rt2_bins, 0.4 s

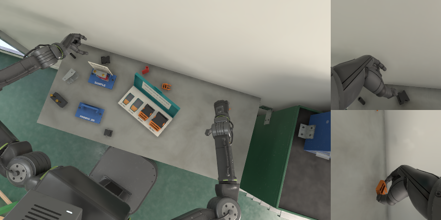R 677 -246 892, 43 -35 -83, 63 78 0, 20, tips 13 15 104, 13 59 105, 5 37 55, -8 33 50, -18 33 45. L 540 424 999, 39 -43 -81, -74 -67 0, 37, tips 13 -5 105, 12 -73 106, 5 -37 63, -8 -34 55, -18 -33 50. Base. Camera 370 -91 1911, 14 7 -99, 56 -83 2

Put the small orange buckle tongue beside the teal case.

0 89 159 185 128 128 185 239 128 128 128 128 128 128 128 129 126 128 128 127 128 129 127 128 128 128 128 128 128 137 128 128 128 128 128 128 128 128 128 128 128 128 128 128 128 128 128 128
